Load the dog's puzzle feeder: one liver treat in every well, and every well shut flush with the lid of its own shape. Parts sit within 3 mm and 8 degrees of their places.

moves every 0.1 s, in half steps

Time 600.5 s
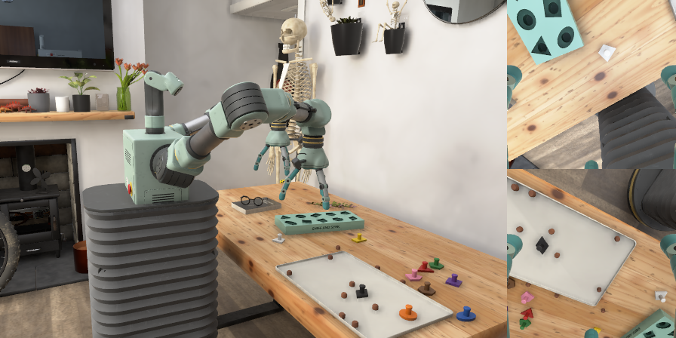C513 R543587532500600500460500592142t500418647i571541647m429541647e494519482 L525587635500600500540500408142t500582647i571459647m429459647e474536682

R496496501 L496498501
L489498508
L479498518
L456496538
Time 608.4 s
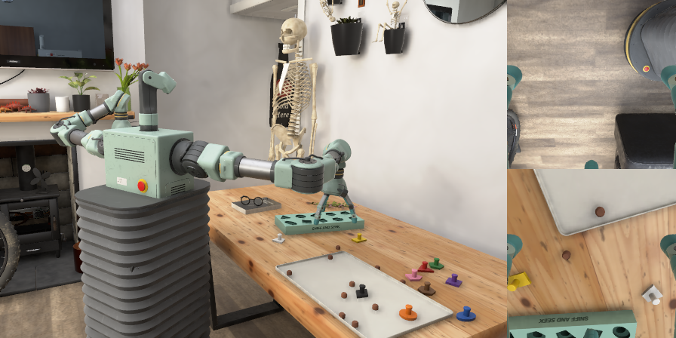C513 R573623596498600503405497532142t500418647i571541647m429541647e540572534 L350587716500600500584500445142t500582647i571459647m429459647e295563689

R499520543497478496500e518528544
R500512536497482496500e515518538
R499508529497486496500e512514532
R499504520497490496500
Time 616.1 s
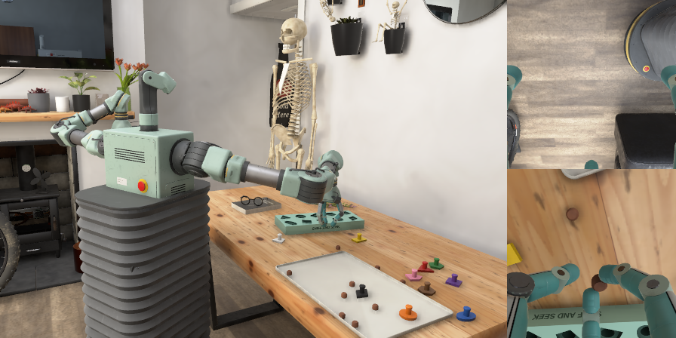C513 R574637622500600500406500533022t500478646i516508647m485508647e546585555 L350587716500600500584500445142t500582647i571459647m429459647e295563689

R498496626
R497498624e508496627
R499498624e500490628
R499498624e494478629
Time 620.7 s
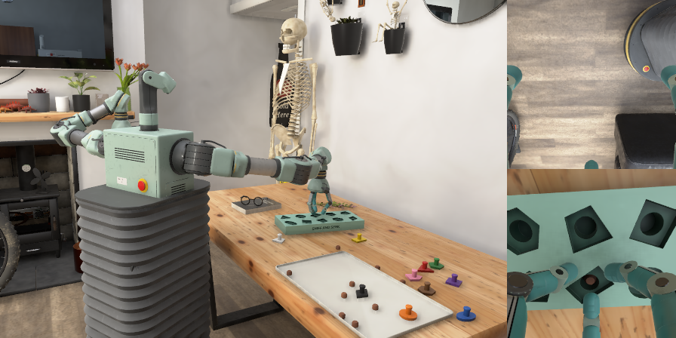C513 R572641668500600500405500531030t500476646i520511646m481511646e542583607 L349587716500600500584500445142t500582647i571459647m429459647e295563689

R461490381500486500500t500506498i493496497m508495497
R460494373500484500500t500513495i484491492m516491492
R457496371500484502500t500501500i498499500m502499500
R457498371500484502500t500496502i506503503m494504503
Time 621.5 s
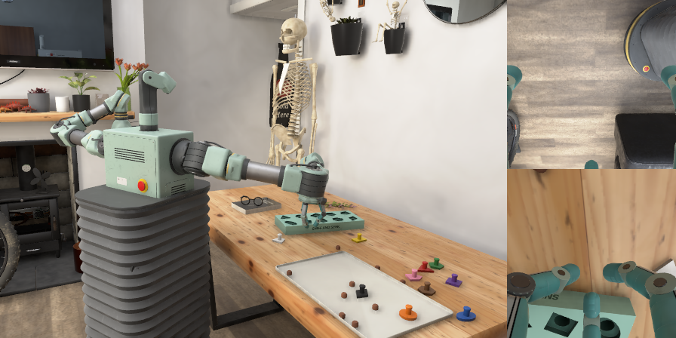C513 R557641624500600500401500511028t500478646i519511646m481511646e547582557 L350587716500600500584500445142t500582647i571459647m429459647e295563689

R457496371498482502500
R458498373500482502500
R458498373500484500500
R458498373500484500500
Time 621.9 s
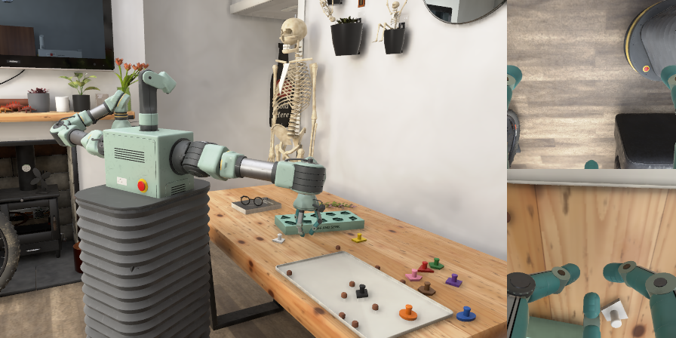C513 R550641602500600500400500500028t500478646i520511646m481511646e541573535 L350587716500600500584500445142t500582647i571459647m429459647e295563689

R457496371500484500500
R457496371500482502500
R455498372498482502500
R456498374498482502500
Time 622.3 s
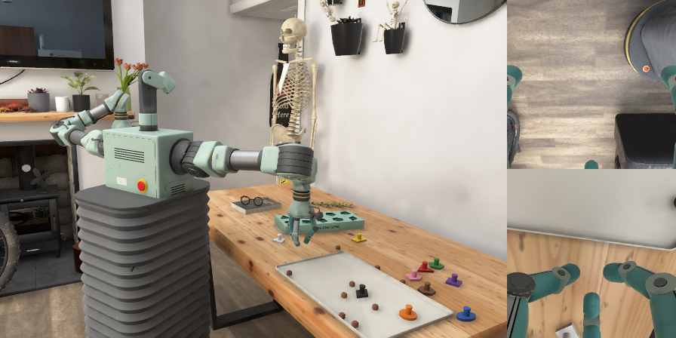C513 R542641579500600500401500490028t500478646i520511646m481511646e529558517 L349587716500600500584500445142t500582647i571459647m429459647e295563689

R458500373500484500500e414424424
R460504375500484500500
R461510381500486500500
R464514397500488500500
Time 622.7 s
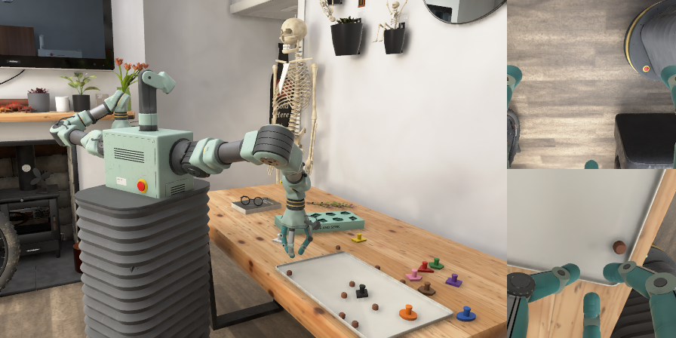C513 R535642558500600500402500480028t500478646i520511646m481511646e514545505 L349587716500600500584500445142t500582647i571459647m429459647e295563689

R475518427
R485516458
R495512481
hold
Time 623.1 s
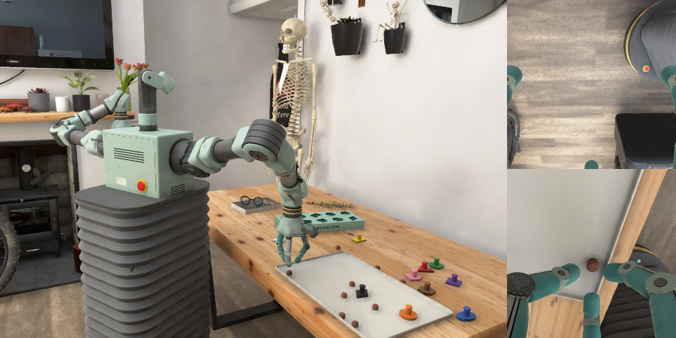C513 R532645550500600500402500478028t500478646i520511646m481511646e508542501 L349587716500600500584500445142t500582647i571459647m429459647e295563689

hold
hold
R504504501
R509514503
R511530504
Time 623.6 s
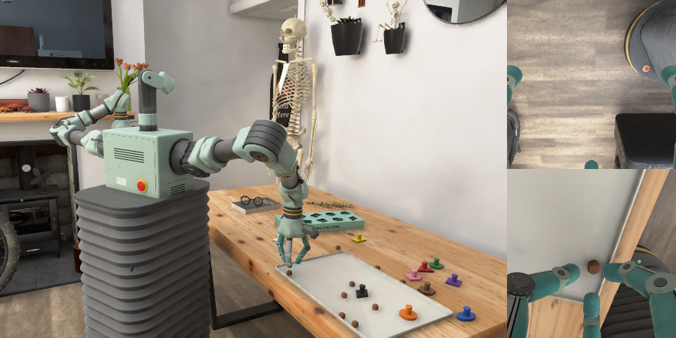C513 R533646550500600500402500478028t500478646i520511646m481511646e509543502 L349587716500600500584500445142t500582647i571459647m429459647e295563689

R508542501
R504540501
R502530498
R500516498500500500500
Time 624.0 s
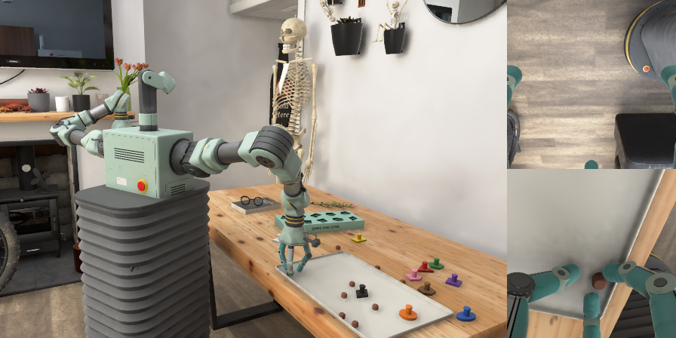C513 R534653551500600500402500478028t500478646i520511646m481511646e513547503 L349587716500600500584500445142t500582647i571459647m429459647e295563689

hold
hold
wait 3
R500498500
R500498502
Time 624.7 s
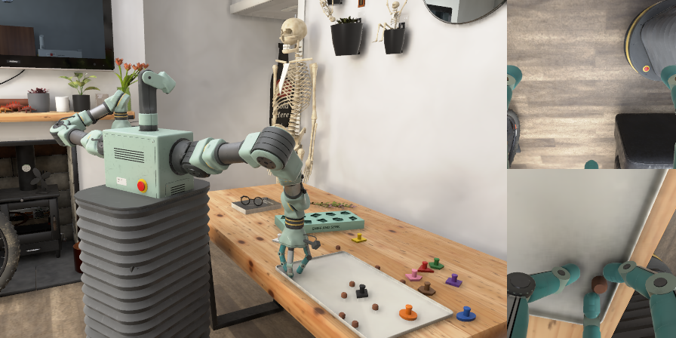C513 R534654551500600500402500478028t500478646i520511646m481511646e513547504 L349587716500600500584500445142t500582647i571459647m429459647e295563689

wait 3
Ri498499500m502499500
hold
hold
Ri498499500m502499500
hold
Ri498499500m502499500
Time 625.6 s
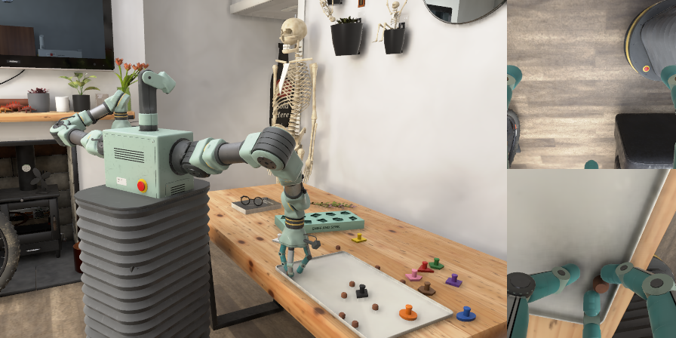C513 R534654551500600500402500478024t500478646i517509646m484510646e513547504 L349587716500600500584500445142t500582647i571459647m429459647e295563689

Rm502499500
Ri498499500
Rm502499500
Ri498499500
Rm502499500
Ri498500500m501498500
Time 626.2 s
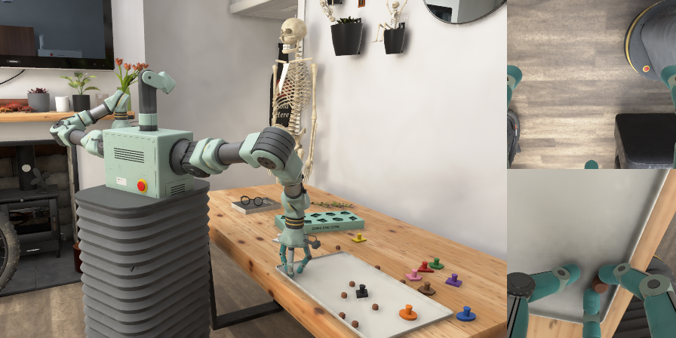C513 R534654551500600500402500478022t500478646i516508647m485509647e513547504 L349587716500600500584500445142t500582647i571459647m429459647e295563689

hold
R498496498
R498484498m502500500
R499468504m502501500
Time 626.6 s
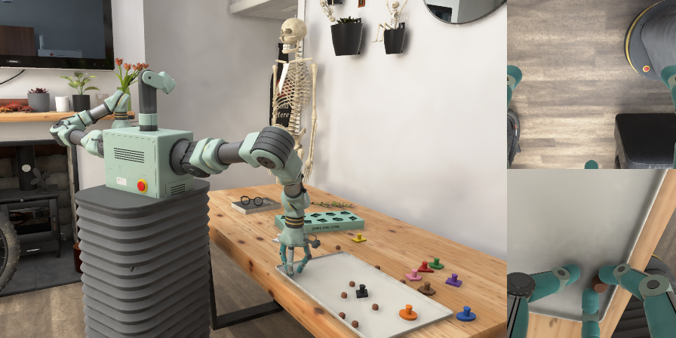C513 R534653551500600500402500478022t500478646i515509647m485508647e513547504 L349587716500600500584500445142t500582647i571459647m429459647e295563689

R501448530
R502436560e512502510
R502444595e539524526
R502460617
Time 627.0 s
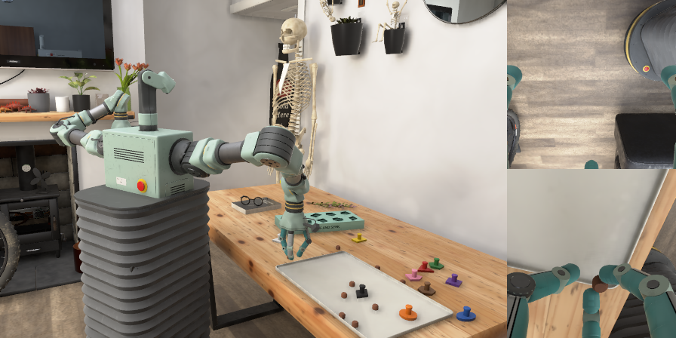C513 R535643563500600500402500478022t500478646i515509647m485508648e514546505 L349587716500600500584500445142t500582647i571459647m429459647e295563689

R504478629
R505486633
R505492633
R505496633
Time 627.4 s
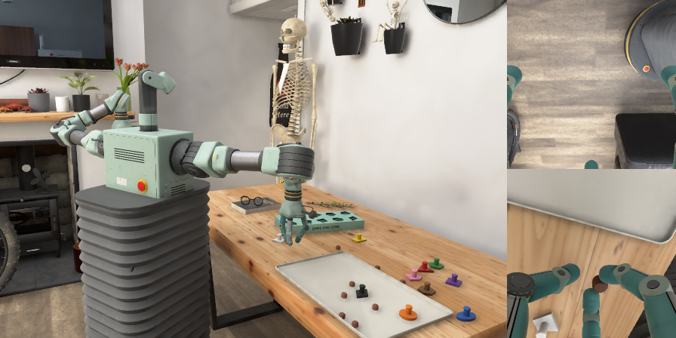C513 R536641586500600500402500478022t500478646i515509647m485508648e530559517 L350587716500600500583500445142t500582647i571459647m429459647e295563689

R505498633
R505498633
R503498633
R503498633e544576636
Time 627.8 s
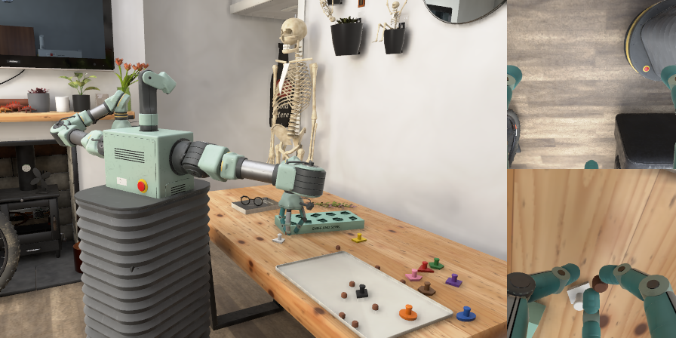C513 R537641610499600500402499478022t500478646i515509647m485508648e542576537 L350587716500600500583500445142t500582647i571459647m429459647e295563689

R503496635e535560642
R505496633e527544642
R503498633
R504498631
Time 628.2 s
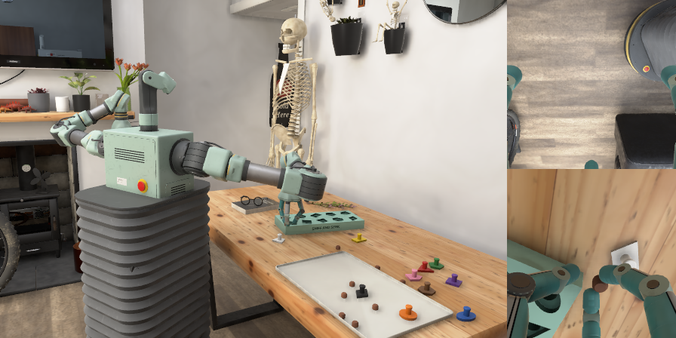C513 R538641634499600500402499478022t500478646i515509647m485508648e547585562 L349587716500600500584500445142t500582647i571459647m429459647e295563689

R505498633
R504500631
R504504627
R504506617
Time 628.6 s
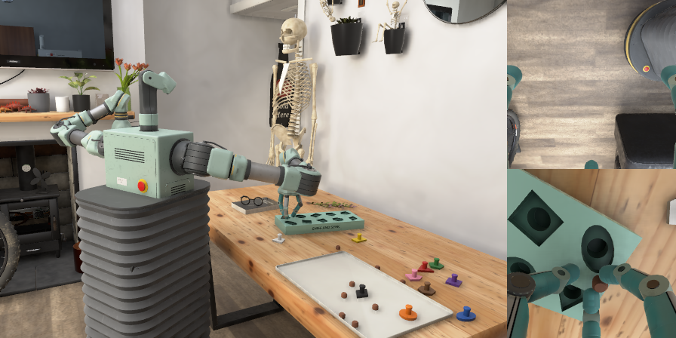C513 R539641655499600499402499478022t500478646i515509647m485508648e546588586 L349587716500600500584500445142t500582647i571459647m429459647e295563689

R503512587
R501516551
R501514518
R501506504
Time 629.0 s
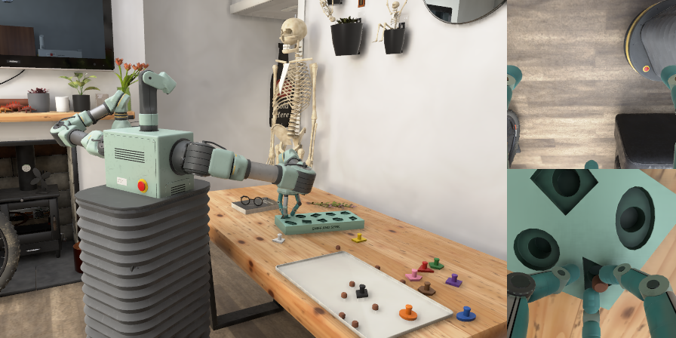C513 R540644667499600499402499478022t500478646i515509647m485508648e544589597 L349587716500600500584500445142t500582647i571459647m429459647e295563689

hold
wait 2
Ri499500500m501500500
Ri499500500m501500500
Rt500498500i501501500m499501500
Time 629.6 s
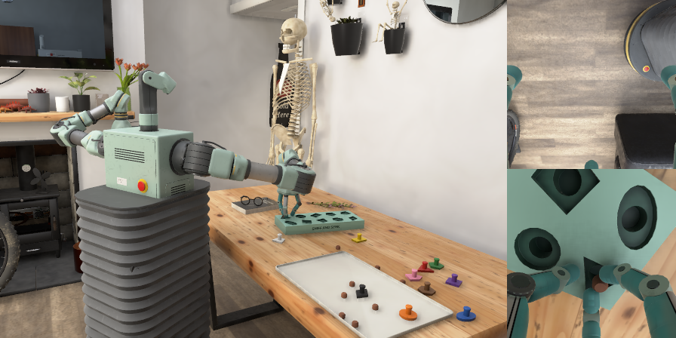C513 R540644668500600500402500478022t500478646i516509647m485509648e544589597 L349587716500600500584500445142t500582647i571459647m429459647e295563689

Rt500497500i503502500m497502500
Rt500495500i504502500m496502500
Rt500493500i508505499m491505499
Rt500496500
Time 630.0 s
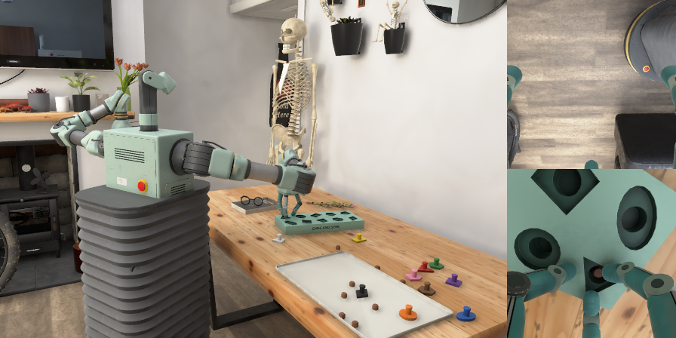C513 R540644668500600500402500478029t500474646i518511647m482510648e544589597 L349587716500600500584500445142t500582647i571459647m429459647e295563689

Rt500499500m495503499
R501496496t500504500i497498500m503499500
R502488489t500505500i496498500
R506480477t500505500m504498500
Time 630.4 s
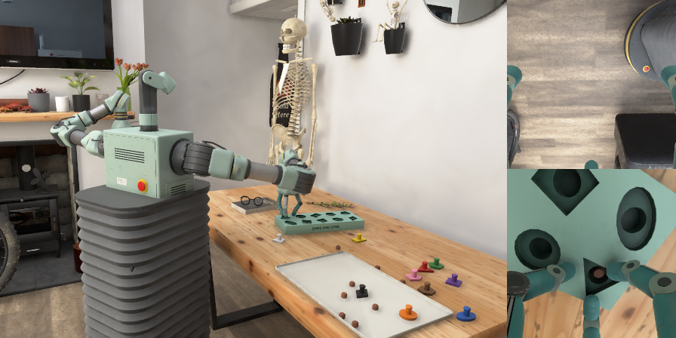C513 R540644667500600500402500478034t500474646i521513646m479513647e544589597 L349587716500600500584500445142t500582647i571459647m429459647e295563689

R516480442t500503499i497498499m504497498
R527484408t500509497i488493495m512493494
R534490380t500502499i497498499m504498498
R536492370t500506498i493496497m508496497
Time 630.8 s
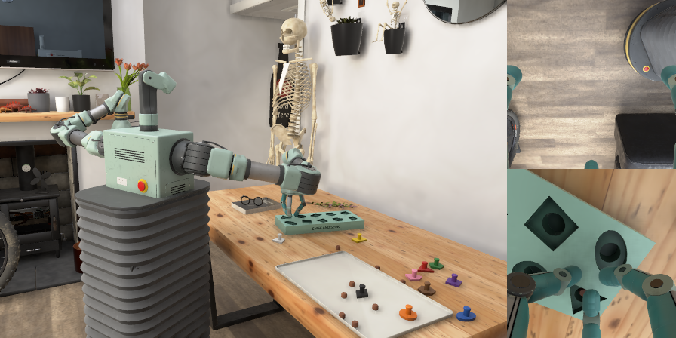C513 R544641654500600500402500478017t500481645i513508644m487508643e547587583 L349587716500600500584500445142t500582647i571459647m429459647e295563689

R538494368t500496502i506503503m494504503
R538496366
R538498368t500496502m493504503
R538498368
